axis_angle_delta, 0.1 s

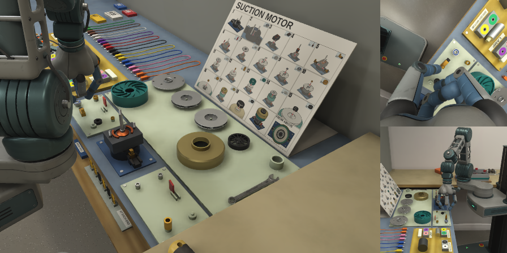R 381 132 879, 6 21 -98, 96 -29 0, 21, tips 0 -20 158, -15 0 128, 0 20 158, 23 0 97. Base. Camera 22 -642 1349, 58 57 -58, 71 -71 1

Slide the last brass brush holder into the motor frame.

position: 0.0 0.7 -0.3; rotation: 0.76 -0.52 -0.38 0.6; gripper: 2.2; index: -0.3 0.0 -0.3; middle: 0.0 0.1 0.0; ring: 0.1 0.0 0.1
base: 0.0 0.0 0.0
